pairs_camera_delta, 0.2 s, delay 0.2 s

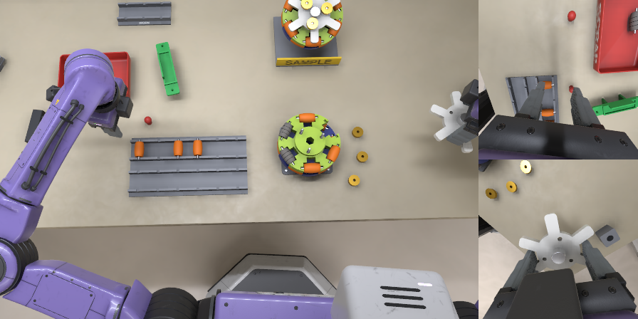R 455 -80 855, -1 28 96, 46 -85 26, 82. L -261 -84 908, -5 26 96, 20 -94 26, 47. Base. Camera 963, 0 -29 -96

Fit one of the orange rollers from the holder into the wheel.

R: position x=+0 y=+0 z=+0 rotation rx=+0.1 ry=+0.0 rz=+0.0 grip=-8 | L: position x=+26 y=+48 z=+45 rotation rx=-1.3 ry=-0.8 rz=-13.7 | base forward=+0 left=+0 turn_left=+0.0
